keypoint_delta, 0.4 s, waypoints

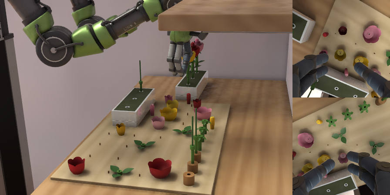R 94 329 1228, -3 100 0, -53 -1 -85, 20, tips 0 -19 146, 12 18 147, -12 18 147. L 118 351 1431, 0 100 2, 11 2 -99, 43, tips 0 31 145, 12 -30 146, -12 -30 146. Base. Camera 546, -1 32 95, 100 4 0

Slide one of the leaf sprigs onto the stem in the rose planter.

R518521327506499495508500505t500501500i500500500m500500500 L492587344470501503540500500t500499501i500500501m500500501 B500500500
